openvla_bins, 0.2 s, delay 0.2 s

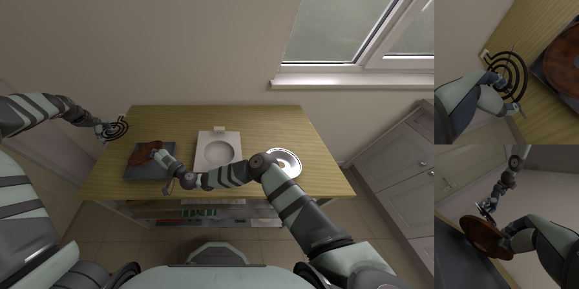R -269 50 623, -66 -9 74, -40 -80 -45, 0, tips 13 34 104, 20 42 104, 5 43 104, -8 36 47. L -479 -28 631, 1 82 57, 6 57 -82, 32, tips 12 -16 104, 20 -60 106, 5 -60 105, -8 -34 54. Base. Head 0 50. Camera 608, 0 -64 -77

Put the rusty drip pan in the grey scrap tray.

129 138 139 118 139 119 0 124 103 142 131 138 133 129 141 136 128 128 128 128 128 128 128 128 128 92 128 128 128 128 128 128 128 128 128 128 128 128 128 128 128 128 128
